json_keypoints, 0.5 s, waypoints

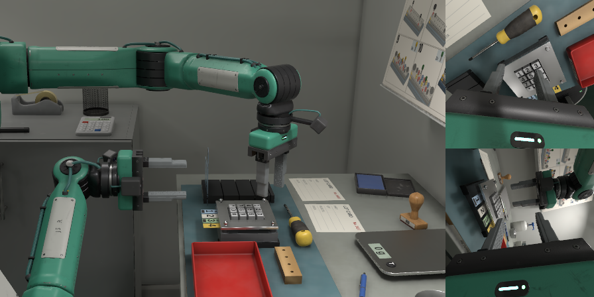R 516 20 126, 100 1 0, 0 0 100, 55. L 698 23 111, 0 2 -100, -66 -75 -2, 52. Base. Camera 485 -1105 559, 10 95 -31, 100 -9 3
{"right": {"points": [395.8, 18.9, 126.3, 515.7, 19.4, 88.4, 516.0, 19.7, 163.3]}, "left": {"points": [697.2, 20.7, 231.0, 673.7, -4.4, 110.5, 721.5, 49.9, 111.6]}, "base": [0.0, 0.0, 0.000]}

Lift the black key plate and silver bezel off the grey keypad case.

{"right": {"points": [396.1, 19.0, 126.4, 516.0, 19.5, 88.3, 516.3, 19.8, 163.5]}, "left": {"points": [654.6, 17.1, 244.3, 651.3, -17.2, 123.8, 658.6, 54.8, 124.8]}, "base": [0.0, 0.1, 0.000]}
